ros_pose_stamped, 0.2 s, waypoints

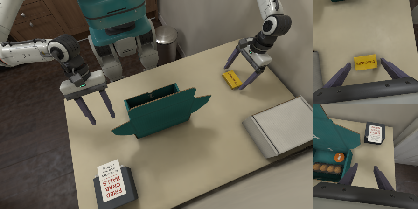R 522 -178 926, 46 0 -89, 1 -100 0, 63. L 492 420 833, 0 -18 -98, -100 -2 0, 116. Camera 806 -36 1471, -43 10 -90, 33 94 -5
right_pose: {position: {x: 0.5221, y: -0.1781, z: 0.9262}, orientation: {x: 0.972, y: 0.004, z: 0.234, w: 0.001}}
right_gripper: {position: 0.0625}
left_pose: {position: {x: 0.4920, y: 0.4202, z: 0.8329}, orientation: {x: 0.712, y: -0.696, z: 0.063, w: 0.063}}
left_gripper: {position: 0.1155}

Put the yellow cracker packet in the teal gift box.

right_pose: {position: {x: 0.5219, y: -0.1780, z: 0.9263}, orientation: {x: 0.972, y: 0.004, z: 0.235, w: 0.000}}
left_pose: {position: {x: 0.4922, y: 0.4180, z: 0.8184}, orientation: {x: 0.710, y: -0.699, z: 0.065, w: 0.060}}
left_gripper: {position: 0.0845}
